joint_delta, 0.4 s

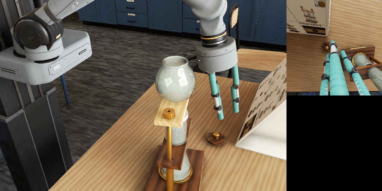R joints 34 -53 48 75 -18 52 -41, 677 71 148, 21 2 -98, 75 -65 14, 42. Torso joints 834. Camera 835 -647 638, -43 74 -52, 88 48 -6

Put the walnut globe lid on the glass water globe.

R404592617418508595447501
